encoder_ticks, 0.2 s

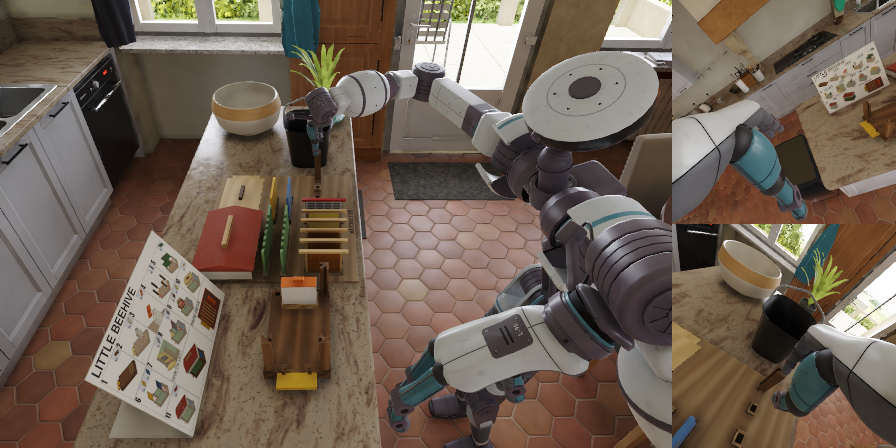R joints 114 79 -94 108 61 -112 118, 580 -604 1145, 0 1 -100, -10 -100 -1, 19, tips 21 31 153, 23 85 155, 9 55 93. L joints 118 80 -50 102 88 -105 20, 525 543 1492, 0 0 -100, -100 0 0, 119, tips 21 14 152, 30 -130 154, 6 -130 154. Torso joints 522. Base. Camera 712 767 1986, -12 -74 -66, -99 14 2
3350,2942,975,3276,2740,771,3388,19,21,31,153,23,85,155,9,55,93,3389,2954,1477,3203,3054,856,2275,119,21,14,152,30,-130,154,6,-130,154,522,0,0,2048

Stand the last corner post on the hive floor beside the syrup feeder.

3335,2975,979,3257,2716,796,3361,19,21,30,153,23,85,155,9,55,93,3388,2955,1477,3203,3054,856,2275,119,21,14,152,30,-130,154,6,-130,154,521,0,0,2048
